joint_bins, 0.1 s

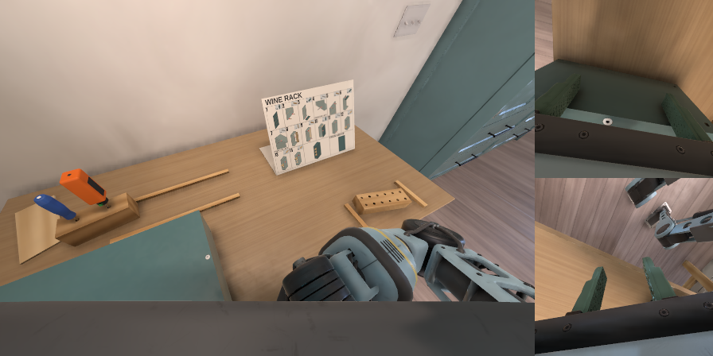R joints 74 19 -82 144 60 -115 51, 208 -61 105, -1 1 -100, -90 43 1, 50. L joints 84 134 -99 131 86 -53 -68, 113 560 108, 0 0 -100, 90 44 0, 110. Torso joints 427. Base. Head 0 50. Camera 180 1 572, 64 0 -77, 0 -100 0

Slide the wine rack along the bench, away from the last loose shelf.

128 128 128 128 128 128 128 115 128 127 128 129 127 128 130 255 128 128 128 128 128 128
